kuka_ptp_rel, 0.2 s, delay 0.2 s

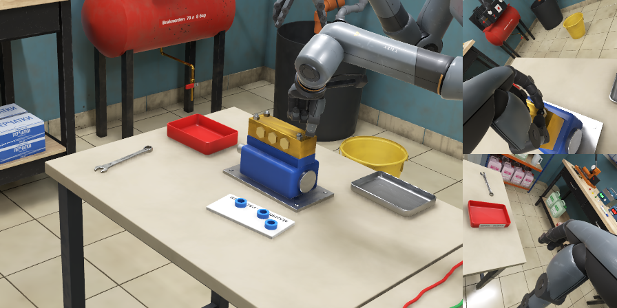R joints 10 10 -17 135 -1 -106 22, 481 -175 262, 0 0 -100, 100 0 0, 96, tips 17 -13 122, 29 106 123, 6 107 125, -18 107 121. L joints 13 63 -19 112 93 -73 -54, 480 254 145, -1 0 -100, -13 99 0, 2, tips 17 -33 107, 25 -58 108, 6 -44 73, -13 -40 65. Torso joints 738. Base. Camera 634 1745 787, 0 -90 -43, -100 -3 5

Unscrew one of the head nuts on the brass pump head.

R: PTP_REL {A1 0.06, A2 -0.01, A3 -0.03, A4 0.09, A5 -0.03, A6 -0.13, A7 0.01}
L: PTP_REL {A1 -6.82, A2 -2.42, A3 0.48, A4 6.46, A5 -22.49, A6 3.43, A7 29.08}
L: GRIP(0.0)
L: SET_thumb({thumb_x 0.6, thumb_y -1.4, thumb_z -0.1})
L: SET_index({index_x 0.0, index_y 1.0, index_z -0.1})
L: SET_middle({middle_x 0.0, middle_y 0.0, middle_z -1.6})
L: SET_ring({ring_x 0.0, ring_y 0.0, ring_z -1.0})
